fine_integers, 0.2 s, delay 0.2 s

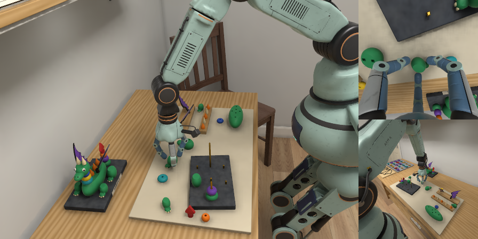R 474 195 44, 0 1 -100, 65 76 1, 41, tips 0 -28 147, 25 14 146, -25 14 146. Base. Camera 243 934 684, 22 -81 -54, -98 -20 -8
47397,19490,4399,10871,29447,105,4089,0,-2809,14684,2483,1418,14627,-2495,1409,14647,0,0,0

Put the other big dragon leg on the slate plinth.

47399,19492,3599,10859,29435,126,3827,0,-2509,14686,2282,1312,14626,-2301,1307,14645,-24,11,2
